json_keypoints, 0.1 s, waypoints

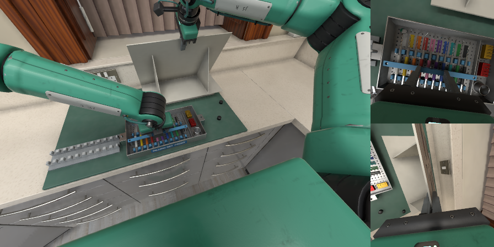R 692 -200 290, 50 -1 -87, 87 0 50, 3. L 468 -21 62, 33 0 -94, 0 -100 0, 59. Base. Camera 129 -25 510, 60 -20 -77, -31 -95 0
{"right": {"points": [632.0, -199.0, 394.2, 682.1, -199.8, 284.6, 701.8, -199.9, 296.0]}, "left": {"points": [428.8, -20.6, 175.6, 468.1, -60.0, 62.2, 468.3, 18.8, 62.3]}, "base": [0.0, 0.0, 0.000]}

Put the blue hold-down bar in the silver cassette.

{"right": {"points": [631.5, -198.9, 394.3, 683.5, -199.6, 285.7, 700.8, -199.7, 295.8]}, "left": {"points": [428.8, -20.5, 165.6, 468.1, -55.1, 52.3, 468.2, 13.9, 52.3]}, "base": [-0.2, -0.1, 0.000]}
